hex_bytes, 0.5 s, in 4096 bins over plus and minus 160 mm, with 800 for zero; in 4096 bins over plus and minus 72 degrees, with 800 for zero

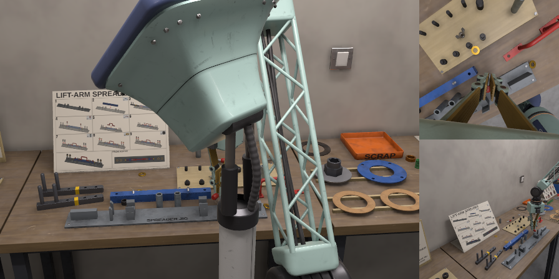R 31 823 1382, 0 100 0, 83 0 -56, 6. Base. Camera 869, 0 42 91, 100 0 0

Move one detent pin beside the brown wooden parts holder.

7B72386FA800800800FFF800800800
